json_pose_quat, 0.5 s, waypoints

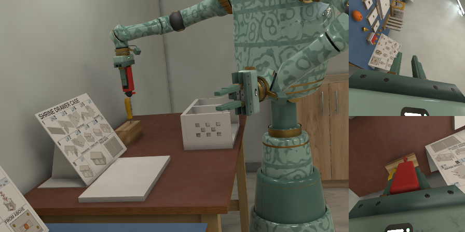R 431 -530 1083, -1 0 -100, 74 67 -1, 42. L 516 385 1112, 96 27 -1, 1 0 100, 26. Base. Camera 1043 1239 1297, -41 -89 -21, -89 44 -11
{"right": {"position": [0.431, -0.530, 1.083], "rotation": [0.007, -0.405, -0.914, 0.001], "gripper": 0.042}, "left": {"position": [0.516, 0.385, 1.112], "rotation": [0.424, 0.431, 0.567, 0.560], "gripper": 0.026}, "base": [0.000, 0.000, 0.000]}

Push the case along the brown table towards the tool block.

{"right": {"position": [0.453, -0.569, 1.049], "rotation": [0.002, -0.331, -0.944, 0.003], "gripper": 0.032}, "left": {"position": [0.515, 0.386, 1.112], "rotation": [0.424, 0.430, 0.567, 0.560]}}
